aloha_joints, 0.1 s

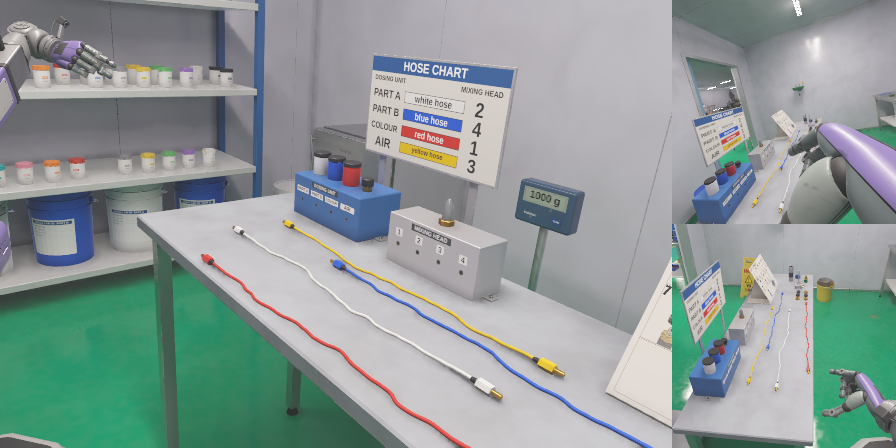R joints -77 115 84 -86 -115 124, 367 400 360, 86 1 -52, 19 -94 29, 63, tips 15 -9 122, 16 103 119, 6 37 87, -9 31 79, -19 32 72. Torso joints 498. Base. Camera 455 -1111 479, 32 89 -33, 95 -31 6
[-1.337, 2.015, 0.084, -1.502, -2.010, 2.167, 0.68, 0.015, -0.009, 0.122, 0.016, 0.103, 0.119, 0.006, 0.037, 0.087, -0.009, 0.031, 0.079, -0.019, 0.032, 0.072, 0.498, 0.000, 0.000, 0.000]

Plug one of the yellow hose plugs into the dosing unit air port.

[-1.307, 2.015, 0.086, -1.455, -1.993, 2.119, 0.55, 0.015, 0.001, 0.122, 0.016, 0.094, 0.122, 0.007, 0.037, 0.086, -0.009, 0.031, 0.078, -0.018, 0.033, 0.071, 0.498, 0.000, 0.000, 0.000]
